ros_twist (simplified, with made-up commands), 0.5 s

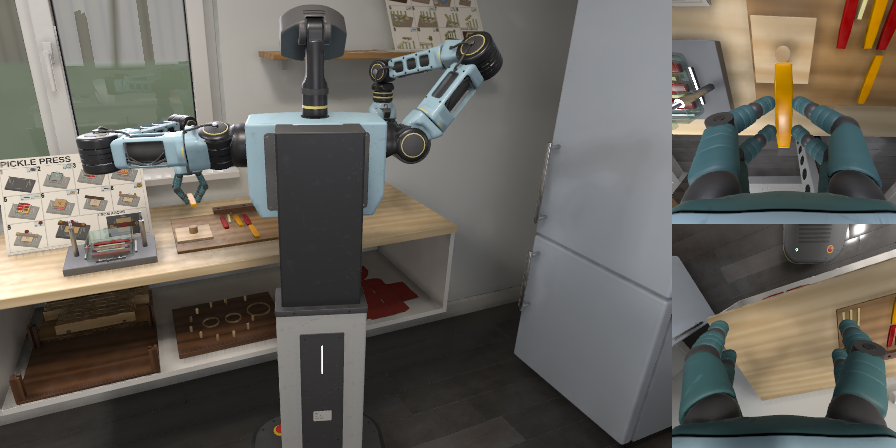R 348 -218 317, 0 0 -100, 0 100 0, 112, tips 19 -66 131, 19 66 131, -19 66 131, -19 -66 131. L 343 372 163, 1 -1 -100, 30 -95 1, 16, tips 19 16 131, 19 -17 131, -19 -16 131, -19 16 131. Base. Camera -1097 62 656, 92 -9 -38, -10 -100 1

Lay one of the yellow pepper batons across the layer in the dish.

right_twist: {linear: {x: 0.000, y: 0.001, z: 0.000}, angular: {x: 0.00, y: 0.00, z: 0.00}}
right_gripper: {position: 0.112}
right_thumb: {thumb_x: 0.000, thumb_y: 0.000, thumb_z: 0.000}
right_index: {index_x: 0.000, index_y: 0.000, index_z: 0.000}
right_middle: {middle_x: 0.000, middle_y: 0.000, middle_z: 0.000}
right_ring: {ring_x: 0.000, ring_y: 0.000, ring_z: 0.000}
left_twist: {linear: {x: -0.077, y: 0.229, z: 0.003}, angular: {x: -0.01, y: 0.00, z: -0.01}}
left_gripper: {position: 0.001}
left_thumb: {thumb_x: 0.000, thumb_y: 0.000, thumb_z: 0.000}
left_index: {index_x: 0.000, index_y: 0.000, index_z: 0.000}
left_middle: {middle_x: 0.000, middle_y: 0.000, middle_z: 0.000}
left_ring: {ring_x: 0.000, ring_y: 0.000, ring_z: 0.000}
cmd_vel: {linear: {x: 0.000, y: 0.000}, angular: {z: 0.000}}
